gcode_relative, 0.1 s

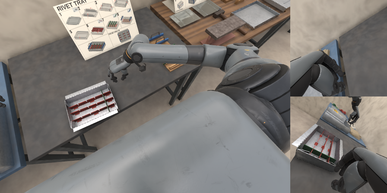R 486 -94 897, 2 11 -99, 32 94 10, 20, tips 16 29 123, 25 64 125, 6 65 125, -13 40 66. L 597 414 949, 0 0 -100, -96 -28 0, 12, tips 16 -32 123, 25 -61 125, 6 -61 125, -13 -40 67. Base. Camera 103 -31 1460, 36 -21 -91, -50 -87 0

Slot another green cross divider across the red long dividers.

T1 G91 G1 X3.0 Y-22.9 Z0.6 A-0.1 B0.1 C-3.7 S19.7
